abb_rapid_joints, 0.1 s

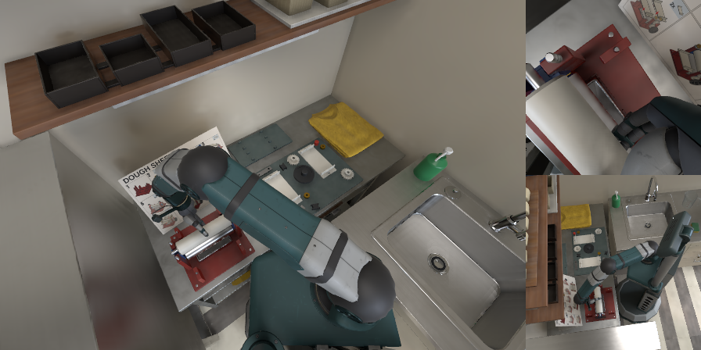R joints -59 65 79 59 16, 270 389 154, -58 -64 -50, 42 28 -86, 43, tips 15 19 124, 21 76 126, 4 77 126. Torso joints 884. Base. Camera 9 175 971, 53 0 -85, 1 -100 0
MoveAbsJ [-58.6,65.3,79.1,59.3,15.6], vmax, fine, tool0;
g_MoveTo 42.5;
Set_thumb [14.5,18.9,124.3];
Set_index [20.7,76.1,125.6];
Set_middle [4.1,76.7,125.6];
Set_torso [883.8];
Set_base [0.0,0.0,0.0];

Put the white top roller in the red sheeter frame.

MoveAbsJ [-58.7,66.0,78.7,59.0,15.7], vmax, fine, tool0;
g_MoveTo 27.6;
Set_thumb [17.9,56.0,112.2];
Set_index [20.3,49.1,118.2];
Set_middle [4.1,60.7,121.0];
